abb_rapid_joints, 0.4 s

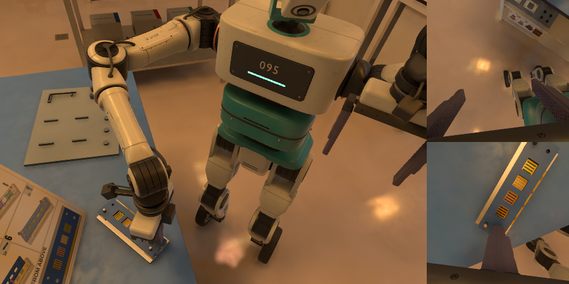R joints 92 17 -102 77 -86 79 -47, 520 -68 48, 1 0 -100, -96 -29 -1, 0. L joints -1 124 40 127 -41 94 -128, 263 264 315, 0 0 -100, 0 -100 0, 128. Torso joints 389. Base. Camera 737 162 745, -61 -30 -74, -51 86 7
T_ROB_R: MoveAbsJ [92.3,16.9,-102.4,77.3,-85.6,78.9,-47.2], vmax, fine, tool0;
T_ROB_R: g_MoveTo 0.0;
T_ROB_L: MoveAbsJ [-1.0,124.0,39.6,127.3,-40.7,94.0,-128.0], vmax, fine, tool0;
T_ROB_L: g_MoveTo 128.0;
Set_torso [389.4];
Set_base [0.0,0.0,0.0];

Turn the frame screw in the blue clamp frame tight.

T_ROB_R: MoveAbsJ [91.8,17.1,-102.0,77.3,-85.8,78.8,-96.8], vmax, fine, tool0;
T_ROB_L: MoveAbsJ [-1.1,123.9,39.5,127.5,-40.9,93.8,-127.9], vmax, fine, tool0;
Set_torso [390.9];
Set_base [-0.1,0.0,0.0];
